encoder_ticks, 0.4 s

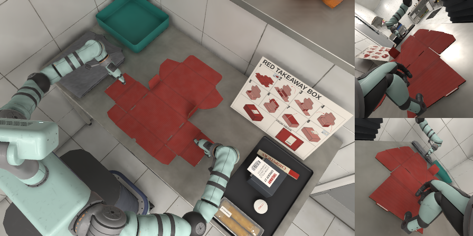R joints 42 49 -27 73 124 -90 -46, 527 -266 31, 1 9 -100, 13 99 9, 28, tips 13 11 90, 13 67 91, 5 36 62. L joints 44 48 -25 69 125 -95 -47, 535 273 34, 1 -10 -100, -10 99 -10, 29, tips 13 -11 90, 13 -68 91, 5 -37 63. Torso joints 241. Base. Camera 188 -396 1185, 31 25 -92, 65 -76 1
2529,2609,1737,2878,3455,1026,1530,28,13,11,90,13,67,91,5,36,62,2545,2590,1763,2833,3465,973,1515,29,13,-11,90,13,-68,91,5,-37,63,241,0,0,2048

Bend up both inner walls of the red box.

2533,2600,1735,2837,3465,1004,1492,29,13,11,91,13,67,91,5,36,62,2549,2580,1759,2791,3469,952,1478,29,13,-11,91,13,-67,91,5,-36,62,241,0,0,2048
